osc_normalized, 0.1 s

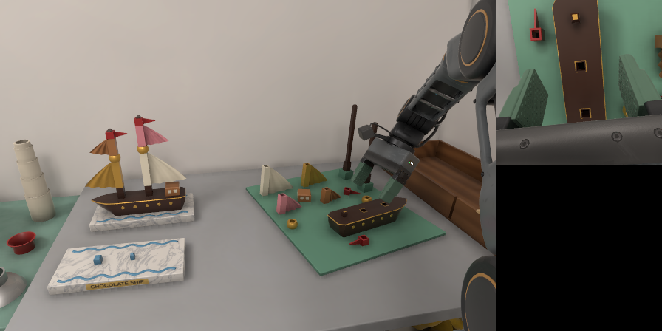R 498 -82 881, -13 53 -83, 96 28 3, 74. Base. Camera -105 317 1240, 89 -17 -41, -19 -98 0

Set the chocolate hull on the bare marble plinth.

[0.004, 0.001, -0.027, 0.005, 0.018, -0.024, -0.57, 0.000, 0.000, 0.000]
